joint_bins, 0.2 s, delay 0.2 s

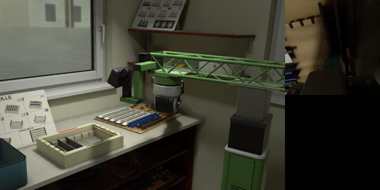R joints 77 90 -96 46 94 -86 -27, 673 -615 36, 0 0 -100, -9 -100 0, 3. Torso joints 263. Base. Camera -322 1280 678, 51 -82 -25, -84 -54 3

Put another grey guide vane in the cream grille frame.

139 136 121 161 137 132 146 1 127 128 128 128
